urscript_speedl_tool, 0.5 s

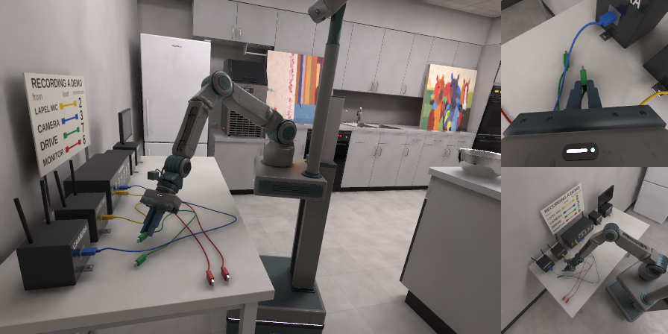R -270 426 665, -22 72 -66, -95 -2 30, 10. Base. Camera 470, 2 29 96, 100 -8 0

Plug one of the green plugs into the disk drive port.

speedl(in_tool([-0.022, 0.081, -0.173, -0.42, -0.07, -0.08]), a=5)
rq_move(255)
set_base([0.000, 0.000, 0.000])
